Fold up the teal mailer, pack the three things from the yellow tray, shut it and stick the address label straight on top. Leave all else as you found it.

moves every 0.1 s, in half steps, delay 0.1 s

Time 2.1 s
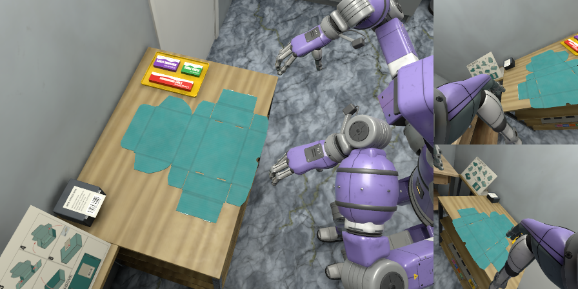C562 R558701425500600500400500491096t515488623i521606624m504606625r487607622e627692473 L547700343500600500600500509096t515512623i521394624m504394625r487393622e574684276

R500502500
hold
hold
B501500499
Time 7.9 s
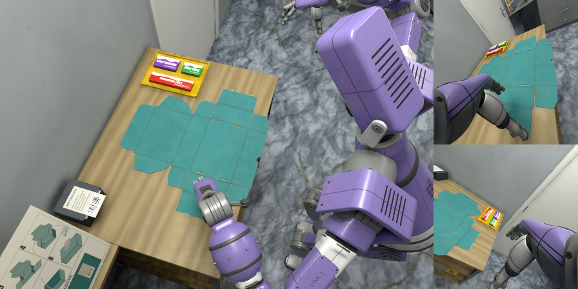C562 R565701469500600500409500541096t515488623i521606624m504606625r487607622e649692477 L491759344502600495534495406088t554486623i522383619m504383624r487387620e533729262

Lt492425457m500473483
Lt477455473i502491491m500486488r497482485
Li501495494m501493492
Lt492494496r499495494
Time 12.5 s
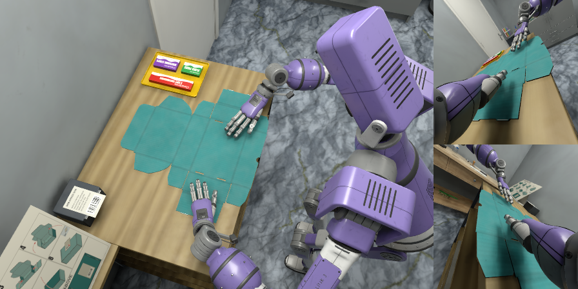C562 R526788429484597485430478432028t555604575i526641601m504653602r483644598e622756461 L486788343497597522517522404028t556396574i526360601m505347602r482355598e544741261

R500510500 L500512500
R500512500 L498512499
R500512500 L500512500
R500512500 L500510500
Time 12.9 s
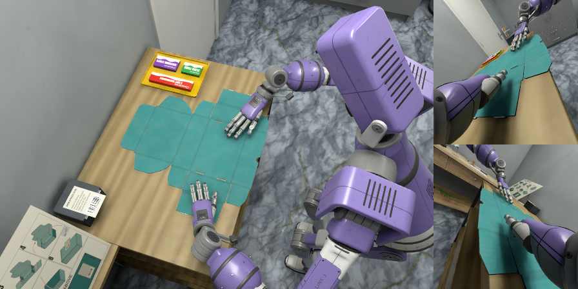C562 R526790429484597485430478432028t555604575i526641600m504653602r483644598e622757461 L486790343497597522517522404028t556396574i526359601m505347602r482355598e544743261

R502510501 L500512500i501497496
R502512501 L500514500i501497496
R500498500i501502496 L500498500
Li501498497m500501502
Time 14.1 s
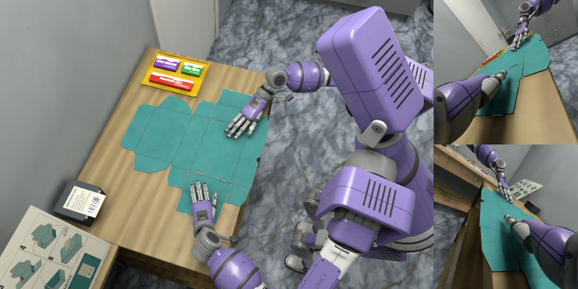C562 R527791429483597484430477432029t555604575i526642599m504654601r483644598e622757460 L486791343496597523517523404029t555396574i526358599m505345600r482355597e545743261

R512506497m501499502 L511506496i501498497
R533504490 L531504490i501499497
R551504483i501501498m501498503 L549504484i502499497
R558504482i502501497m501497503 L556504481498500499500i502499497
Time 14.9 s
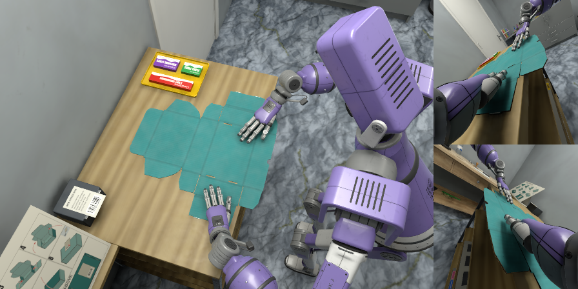C562 R541792424483597484430477433030t555604575i526644597m503655600r482645597e639753462 L501792338496597523517523404031t555396574i528356595m504344599r482355597e554734251

R551502483i501500497m502497504r501500500 L549502484i499500501
R541502487i499499502m502496504 L538502488i499500502
R526502492m502496505 L525502493i500500502m502504504e505476489
R512502497m502496505 L513504495i500501502
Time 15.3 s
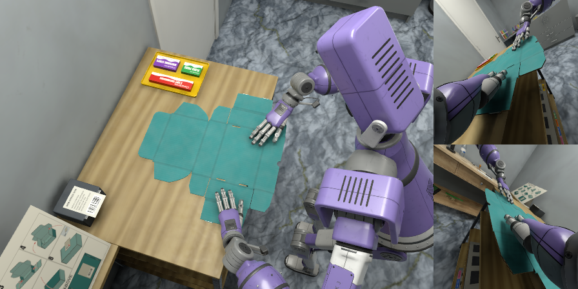C562 R551792421483597484430477433030t555604575i527644595m504655600r482645597e646748463 L509792336496597523517524404031t555396574i527355595m503345600r482355597e557728247

R504502500i500500501m502495505 Lm502504505
Rm502495505
Rm502495505
R504504500m502495506 L504502500m502505506
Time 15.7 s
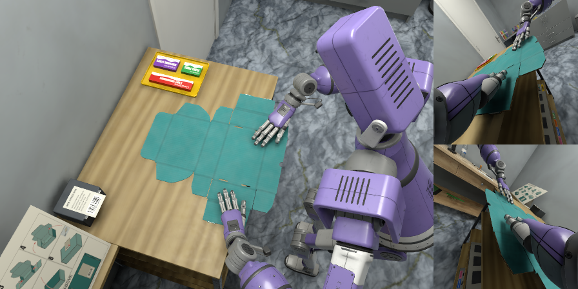C562 R551792421483597484430477433030t555604575i527644597m504654601r482645597e646748463 L510792336496597523517524404030t555396574i527356596m504345600r482355597e557727247

R512504499 L509502500
R517504497 L511504500m503505506
R518504495 Lm503505506
R513504495m503494507
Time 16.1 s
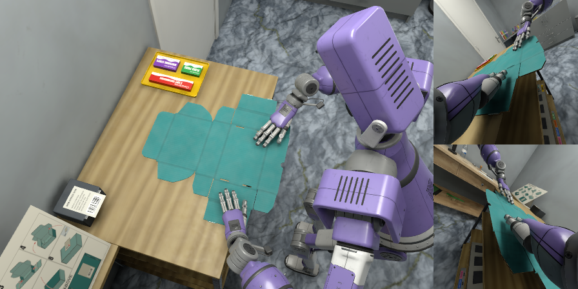C562 R554792420483597484430476433030t555604575i527644597m504654601r483645597e649746463 L511792336496597524518524405030t555396574i527356597m504346601r482355597e558727247

Lm503505505
Lm502506506
Lm502506506
hold
Rm503495506
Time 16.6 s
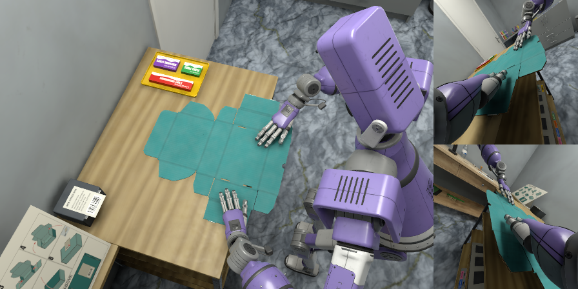C562 R554792420483597484430476433030t555604575i527644597m504654602r483645597e649746463 L511792336496597524517524405030t555396574i527356597m504346601r482355597e558727247

R504502500 L498500495m502506506
R512486499m503494506 L477480483502504501500
R519474497m503492508 L452462470506506501500
R527488494 L426464459511506500500m500501502
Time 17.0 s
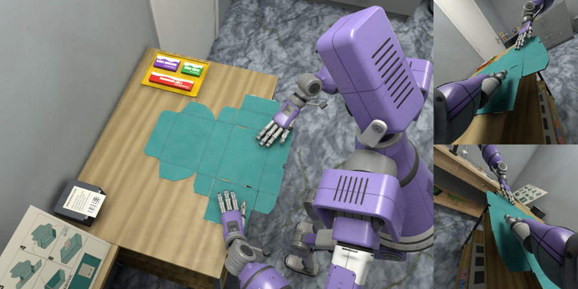C562 R557788419483597484430477432027t555604575i527644597m507647608r483645597e651743464 L505787332496596527515527405027t555396574i527356597m506352607r482355597e558727246

R529508493m499502497 L410478456511506500500m498497497
R519514496m498506494 L403498472510506502500m498496496
R509508500m498504496 L398508494510506502500
Rm499503497 L401516517510506502500m500498498
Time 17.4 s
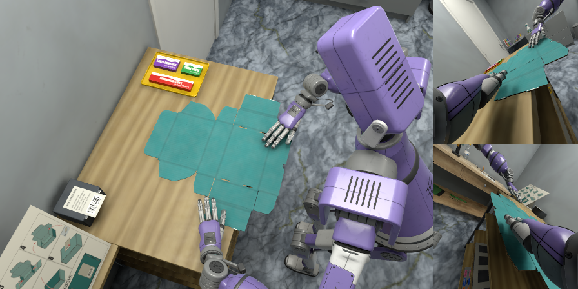C562 R561790419484597485430478432029t555604575i527644597m505653603r483645597e654741464 L485786328497594535510535407029t555396574i527356597m505347603r482355597e551737253

Rm499501499 L400520532510506502500m500499499
R500506500 L403522540510504502500
R500510500 L405522541510504502500
R500512500 L405524541510504502500
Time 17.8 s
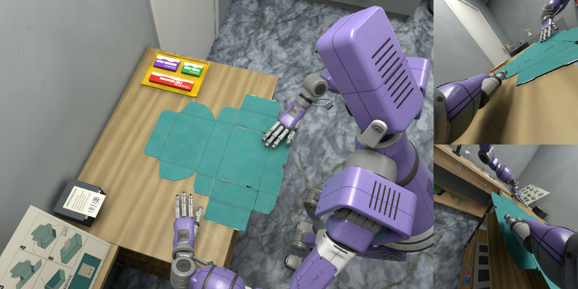C562 R561791419483597485430477432030t555604575i527644597m504655600r483645597e654741464 L465791336498590543506543410029t555396574i527356597m505347602r482355597e536748273

R500514500 L410522539508504501500
R500516500m500498502 L440514526504502502500
R500516500r500499501
R502512501m500497504r499498502 L495502498499498502500
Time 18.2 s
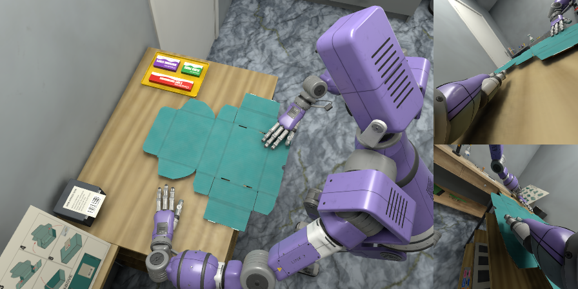C562 R560793419482597484430476432031t555604575i527644597m505656599r483647595e654742463 L456793341499589545503545411029t555396574i527356597m505347602r482355597e524747289

Rm499496504
hold
R500506500m500496504r499498503
hold
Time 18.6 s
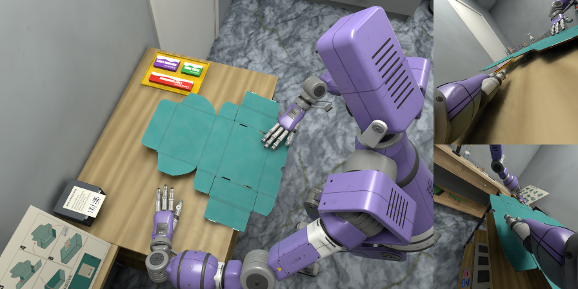C562 R560794418482597484430476432030t555604575i527644597m504655599r483647595e654742463 L455793341498589545504545411029t555396574i527356597m505347602r482355597e524747289

R502506501r499497504
Rr499496505 L501500503
Rm500496505r499495506 L508500521
L514500543
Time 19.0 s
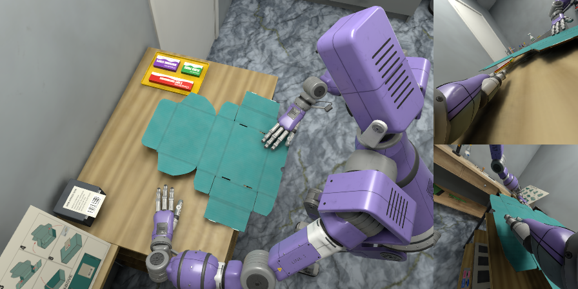C562 R560794418482597484430476432030t555604575i527644597m504655600r483647595e654742463 L456793342498589545504545411029t555396574i527356597m505347602r482355597e525748288

Rm500495505 L518500558
Rm500495505 L520502559e511514500
L520500559
Rm499496505 L520500559
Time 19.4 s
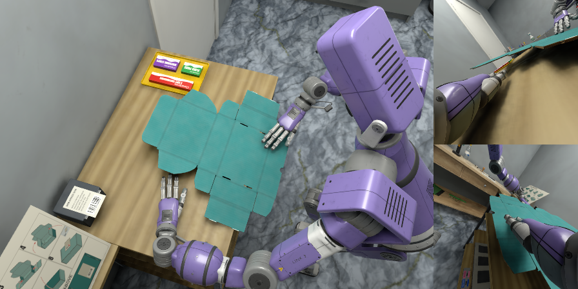C562 R560794418482597484430476432029t555604575i527644597m505652602r482646596e654742463 L460793356498589545504545411029t555396574i527356597m505347602r482355597e527751289

Rr499495505 L519500561
R501504503r499495505 L520502559
R499488502r499495506 L512500538
R497472501502500496500r499495506
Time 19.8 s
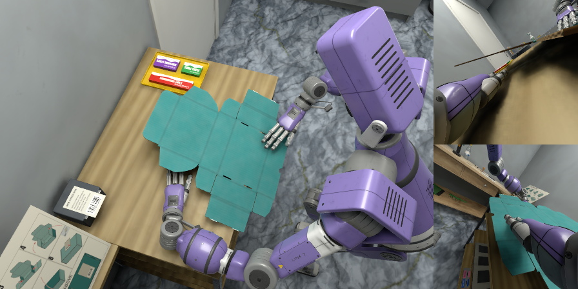C562 R560793418482597484430476432028t555604575i527644597m504651605r482644598e654742464 L464794365498589545504545411029t555396574i527356597m505347602r482355597e528753292

R484468497499500497500m500499501
R468474493498500499500m499500500r500499500
R459486488m500503497r501503496
R454494486499500502500m500503496
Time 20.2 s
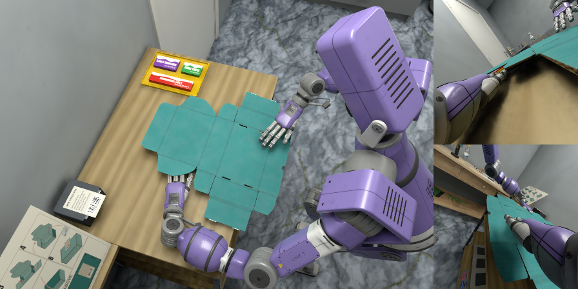C562 R555788417483597483430476432028t555604575i527644597m504651605r482642601e649745464 L463793365498589545504545411029t555396574i527357597m505347602r482355597e528753292

R452498485r500503497
R452500485
R454502486499498502500
R456504487
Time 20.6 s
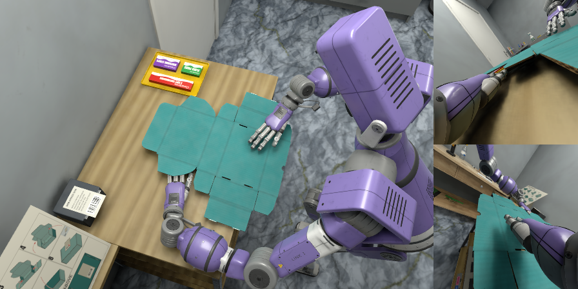C562 R545787414482597483431475432029t555604575i527644597m504653602r482645598e639753461 L463793365498589545504545411029t555396574i527357597m505347602r482355597e528753292

R465514489
R479526493
R491530496
R498530499m500499502
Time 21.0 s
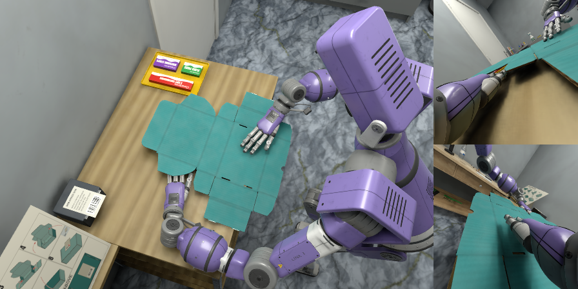C562 R540792412481596482432474432030t555604575i527644597m504655599r482646596e634757459 L463793365498589545504545411029t555396574i526357597m505347602r482355597e528753292

R500524500m500499502
Rm500499502
Rm500497504r500497504 Li500499499
R502510501502500495500m500496506r500496505
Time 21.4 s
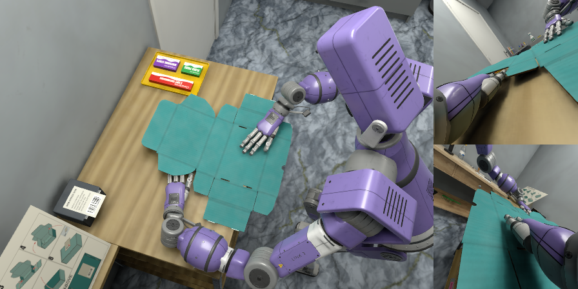C562 R540793412479596481432472432032t555604575i527645595m504657598r482647594e635758458 L464793365498589545504545411029t555396574i526357597m505347602r482355597e528753292

Ri499498502
Li500499498
Ri499498503r500495505 Li501499498
R502512501i499498503r500495506
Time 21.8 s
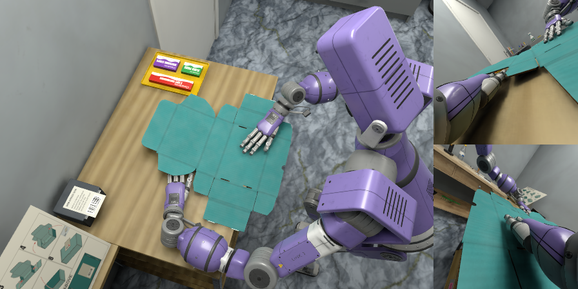C562 R540793412479596480432471432032t555604575i527644596m505657598r482647595e635758458 L464793365498589545504545411029t555396574i526357597m505347602r482355597e528753292

R502514501i499497503m500495505r500494506
Ri499499501m499495506r500494507 Li500500499
Ri499498502r500494507
Ri499497503m500493508 Li500500501
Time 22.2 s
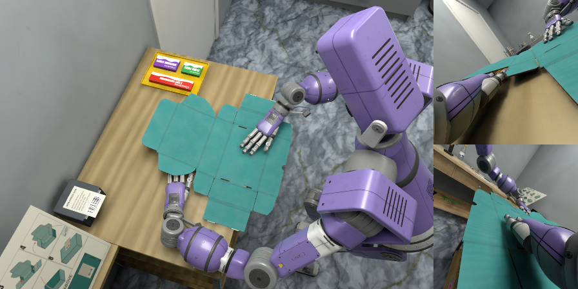C562 R540793412478596480433471432031t555604575i527644596m504656599r482647595e635758458 L464794365498589545504545411029t555396574i527358597m505347602r482355597e528753292

Rm500492509r500493508 Li500499500
Rm500491509
R504516502m500492508 L495490498501512498500i500498498
Ri500497503m500492508r500494507 L489476495501526494500i500498497
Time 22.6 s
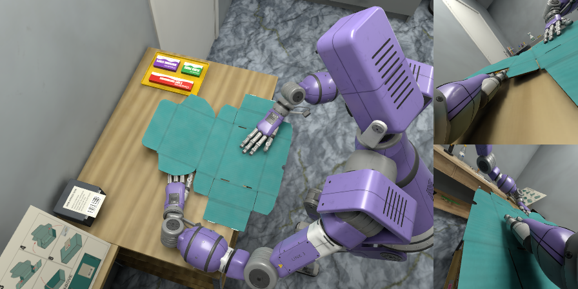C562 R539793412478596480433470432030t555604575i527643596m504655600r482645597e635758458 L463793365499589545502545411029t555396574i527357598m505347602r482355597e527753293

L497456492499528488500i500498497
Ri499497504r500494506 L512442492498524484500i500498497
R505518502r500495505 L523436488497520481500
Rr499494506 L527438488496520479500
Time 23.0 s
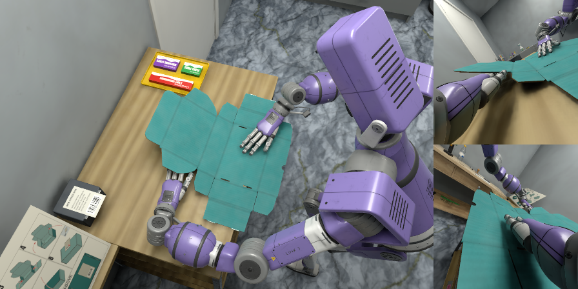C562 R539793412477595480433469433030t555604575i527644597m505655599r482646596e636758458 L466781363518589542489545411029t555396574i526356597m505347602r482355597e520746297

Rm499491509r500492508 L532442486493516475500
L537448486490512474500
Rm499491510 L543454482486510472500
Rm500491510r500493507 L545456483486510472500i502499499e499482478
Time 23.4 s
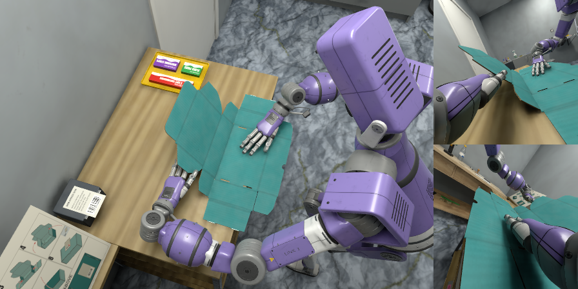C562 R539793412478595480433470432030t555604575i526644597m504654600r482644598e636758458 L475771359538587533490539409030t555396574i525356596m505347602r482355597e518742295

R505518502 L548460482485508474500
Rm500490510 L550462481485504476500i503499499
Ri500497504r501493507 L553466480482502477500
Rm500490511 L555468480482502477500i503500499
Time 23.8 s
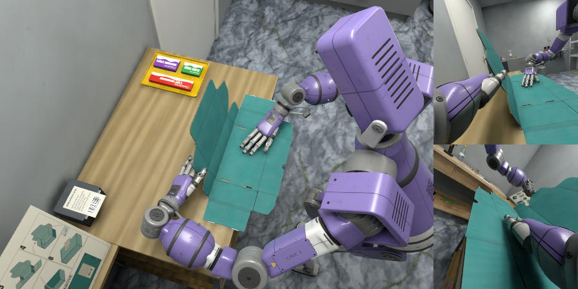C562 R539794412477595479433470433030t555604575i526644597m504654601r482644598e636758457 L486763355553582521493529405030t555396574i525355596m505347602r482355597e519740288

Ri500497502 L557474479482500481500i504500500
Ri500497503 L562482479485498489500i504500500
Ri500498502r501493508 L564490480488496497500
Ri500496504 L565500481490496502500i503501501
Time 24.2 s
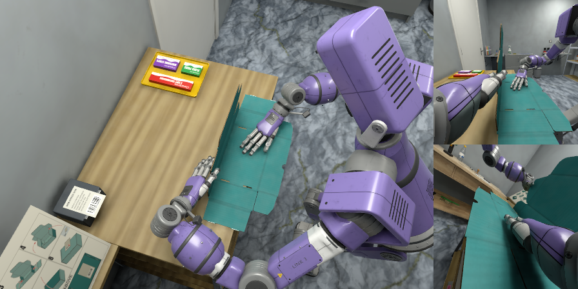C562 R539794412477595479433469433030t555604575i526644596m504654601r482644598e636758457 L498760351558580514497520402030t556396574i526355595m505347602r482355597e524739278

Rr501494507 L565510481493496510500e542482431
L565520483495494517500i504502502
Rm500490510r501494506 L562530484497494523500
Rr501493507 L558538487497494527500i503503504
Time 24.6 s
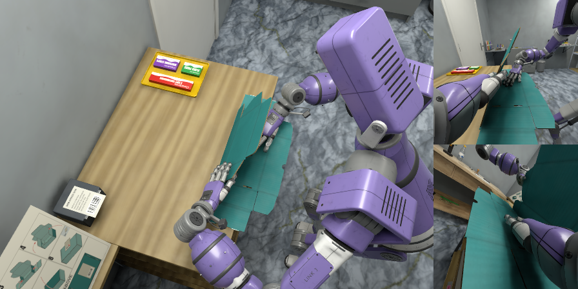C562 R539793412477595479433469433030t555604575i527643597m504654601r482644598e636758457 L510763347548586514501515401031t556396575i528355594m505347602r482355597e534734263

Ri500496504r501495505 L549538489498494525500i502504504
R505518504m500489511r501495505 L536532492500496520500
Ri500496505 L529532493500498515500i501504505
Ri500495505m500489511 L527530494499498513500t499499499i501504504
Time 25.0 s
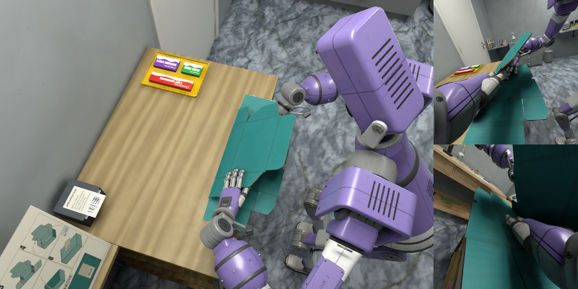C562 R539793412477595479433469433029t555604575i527643597m505654601r483644598e636758457 L518771344533593517503517401032t556397575i528354593m504346602r482355597e542726254

Ri500496505 L517520497i501504505
Ri500497504 L509512500i501506507
Rr500496504 Lt499498498i502505506
Li501506507m501502502
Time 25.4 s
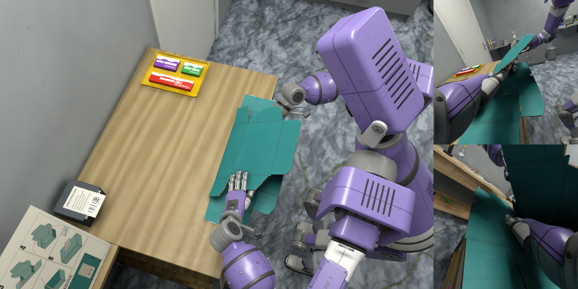C562 R539793412477595479433469433029t555604575i527643597m505654602r483644599e636758458 L520773344531593518504518402032t556397575i527353592m504345600r482355597e544723252

Ri500498502 Li502507508m501502503
R505520502i499497503r500496504 L500506500i502507508m501503503
Ri500498502m499489511e492496492 L500508500i502507509m501502503e497504507
Ri499497503e494488489 Lt499498498i502508509m501503503e500500509
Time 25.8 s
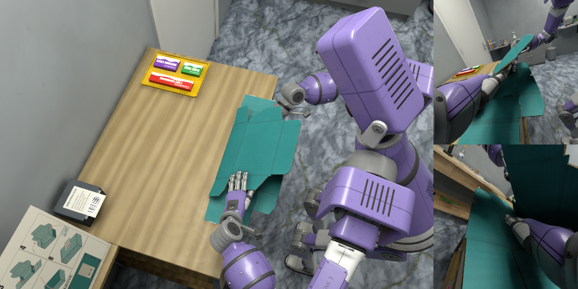C562 R539794412477595479433469433030t555604575i527643597m504654601r482644598e636758457 L520773344531593518504518402032t557397575i527353593m504345601r482355597e544723252

R504520502i500497503r500496504e492480488 Li501509510m501502502e502500510
R505522502m499488511r500497504e492476488 L503510499t497497498i501510512m501503503e503500512
R505522502e494472484 Li501510511e505498513
R505522502506500487500r500497503e493470482 Li501511512e506494516
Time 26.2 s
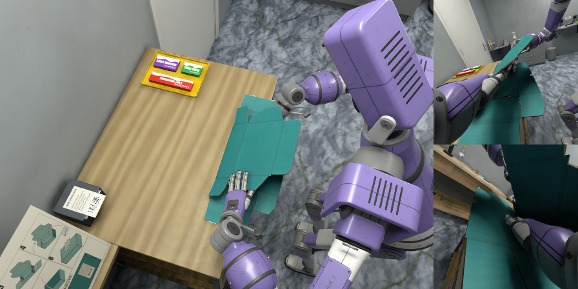C562 R539794412477595479433469433030t555604575i527643597m504654601r482645598e636753455 L520772344530593519504518402032t558397575i527354594m504346601r482355597e546721253

Rm499488512r500497503e491466481 Lt496497497i502512512e507494518
Rm499487512e491466481 Le509492519
Ri499497503e491466481 Lt497497496i502512512m502502502e509490519
R505520502m499487513e491470481 L503510499t497497496e507490518
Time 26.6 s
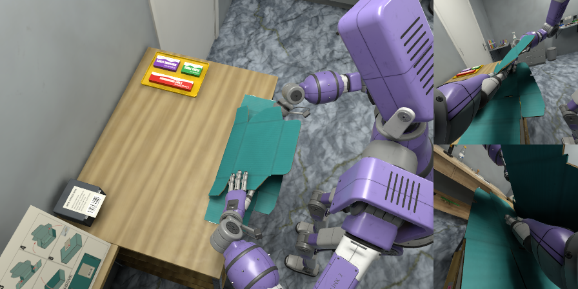C562 R539794412478595479433469433029t555604575i527643597m505654601r483645598e636745451 L520772344531593519504518402031t557397575i527355595m504347602r482355597e548719256

Re490474483 Li501512513e507492518
R505518502i499497504m499486513e491480485 L503508499t496497496i501513513m501502502e504494515
R505518502507502490500m499487513r499497503e491484490 L503506499e503494512
Re492490494 Lt496496496
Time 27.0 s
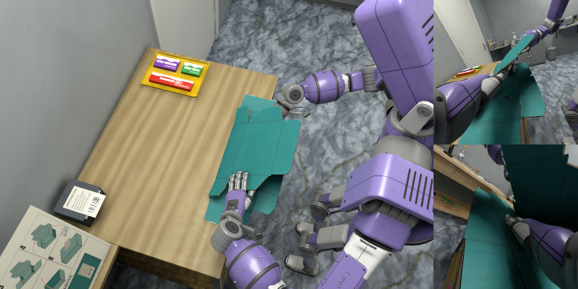C562 R539793412478595479433469433029t555604575i527643597m505653602r483644598e636741448 L520772344530593519504518402031t556397575i527355595m505347602r482355597e550717258

Ri499498503m498487513 Lt494496496i501514514m501502502
R503518503507500490500m498487513r499498502 Lt496496496
Ri499497503 Li502515514
R503516503i499494506 Lt495496496i502515515m501503503
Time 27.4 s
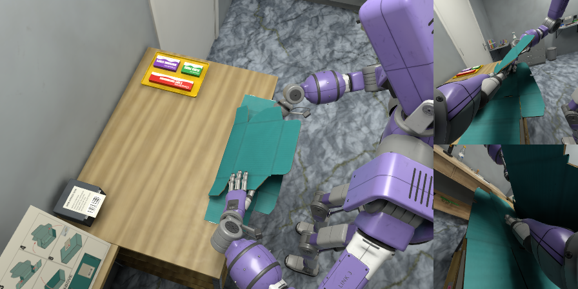C562 R539794412477595479433469433030t555604575i527644597m504654601r482645597e636740447 L520772344530593519504518402030t557397575i527355595m505347602r482355597e551717258

Ri499497502 Li502516515
L501508498m501501502
R502518505i500498501 L497508501t494496496 B499499501
R499518506508502488500i500498500 L492508503492504499500i502516515m501502502 B497498504
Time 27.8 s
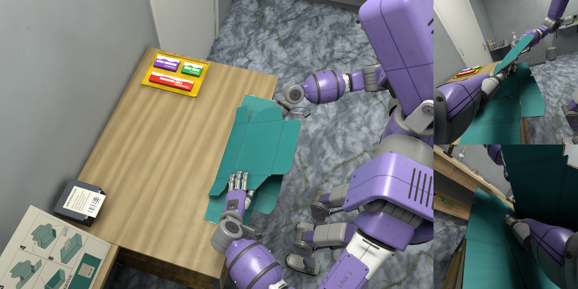C562 R539793412477595478433469433029t555604575i526643598m504653602r482644598e636740447 L520772345530593519504519402030t557397575i527355595m505347603r482355597e551717259

R496518509508504488500m499488512 L487508505492506499500m500502502 B495496508
R493518510507506490500 L481508509492508499500t493495496i501517515m500501501 B493494511
R491518511507506490500i500498501m499488512 L475508511492508499500i501517516 B491492514
R489516510507508490500i500500499m498488512 L471508511492508499500 B489490516
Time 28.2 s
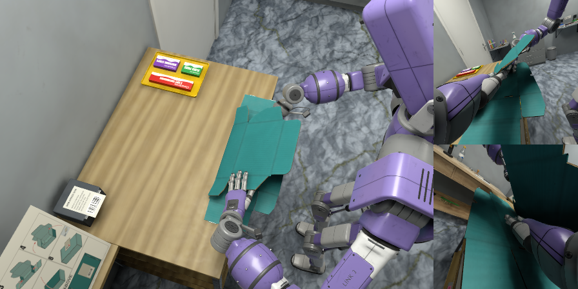C562 R539794412478595478433469433029t555604575i527643596m505654601r482645597e635740449 L520772344530594519504519402030t558397574i527356595m505347603r482355597e554719261

R488516512507508490500i500501499r500498503 L470508513492510499500t492495495 B489490517
R486516511507508490500i500502499 L468508512493510497500t492495495i501518517m500501501 B489490517
R486516511507506490500i500498503r500498503 L468508514493510497500t493495495 B489490517
R486516511507506490500i500499503m498487512r500498502 L470508513492508499500i501519517m500500501 B489490516
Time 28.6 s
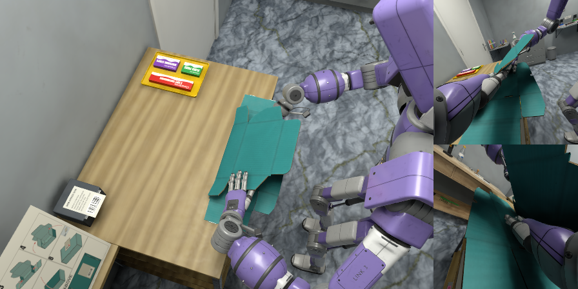C562 R539794412477595479433469433030t555604575i527644595m505654601r483645597e635741451 L520772344530594519503518402030t557396574i527355595m505347602r482355597e560722267

R489516510507506490500i500499502r500497503 L474508510492508499500 B490492514
R490516509507506490500m498486512r500497503 L476508509493508497500t492495496 B491493513
R495516507m498486513r500498502 L482508507i502520517m500502502 B493495510
R498516505507504490500m498485513r500498502 L490508502492504499500t493496496i502520518m500503502 B496496507
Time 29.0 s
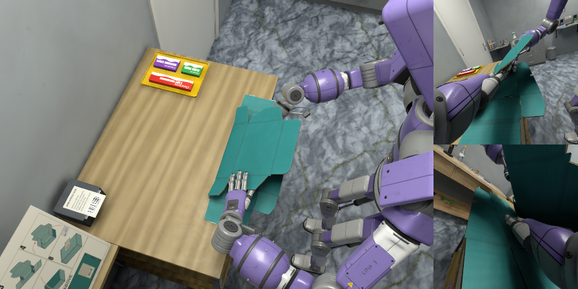C562 R539794412478595479433469433030t555604575i526644596m504654601r482645597e635741452 L520772344530594519504518402030t557396574i526356596m504347603r482355597e563723272

Rm499487513 L496510500494504499500m500502501
Lt494496495m500499498
R503518503i501499502 L499508497t492495495i502520518m500499499
Rm498485514 Lm500499499
